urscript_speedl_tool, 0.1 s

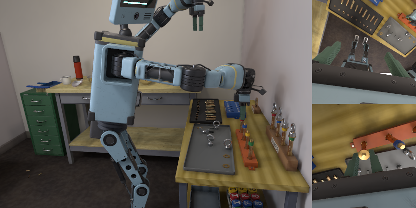R 409 447 1084, 0 100 0, -25 0 -97, 26. L 238 22 1393, 1 100 0, 10 0 -99, 110. Base. Camera 558, -2 31 95, 100 6 0

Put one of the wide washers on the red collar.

speedl(in_tool([0.000, 0.000, 0.000, 0.00, -0.01, 0.02]), a=5) # right
rq_move(164) # right
speedl(in_tool([0.000, 0.000, 0.000, 0.00, 0.00, 0.00]), a=5) # left
rq_move(0) # left
set_base([0.000, 0.000, 0.00])
